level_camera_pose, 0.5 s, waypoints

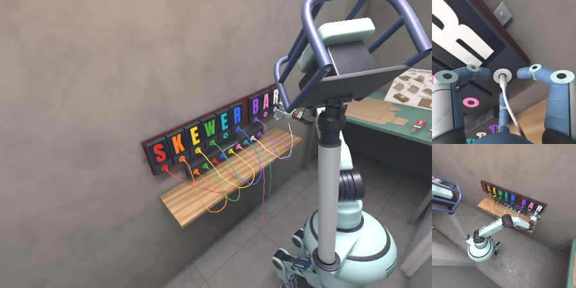R 375 661 1347, -59 7 81, 27 95 12, 50, tips 0 -33 135, 29 16 134, -29 17 135. Base. Camera 1661, -6 56 83, 99 10 0
R594665587441507581527595512050t500500500i500500500m500500500 B500500500

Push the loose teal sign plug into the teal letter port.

R596665584441507581527595512054t500498501i503501501m499501502
